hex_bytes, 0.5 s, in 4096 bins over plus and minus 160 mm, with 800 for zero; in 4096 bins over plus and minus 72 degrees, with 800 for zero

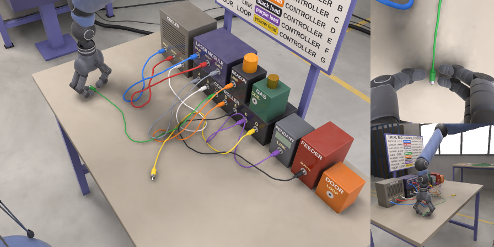R -342 867 1059, -6 100 7, -67 1 -75, 25, tips 0 -24 159, 15 23 160, -15 23 160. Base. Camera 874, 0 70 71, 100 0 0

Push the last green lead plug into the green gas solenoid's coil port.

7FE8018067FA7FE805E988008527FD8007C58018007B57FB800800800
